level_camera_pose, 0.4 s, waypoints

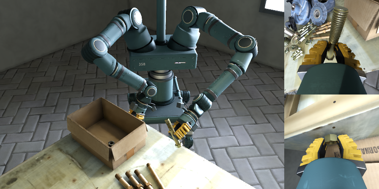R -76 916 1078, -46 83 -31, 56 0 -83, 28. L 120 812 863, -67 41 -62, -43 47 78, 16. Camera 933, -2 57 82, 100 3 0
R481729519454583469556500417028 L530703466433541438457547578016

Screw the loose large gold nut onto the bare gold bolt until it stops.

R489715521458582460564495424023 L530703466432541438457547577007
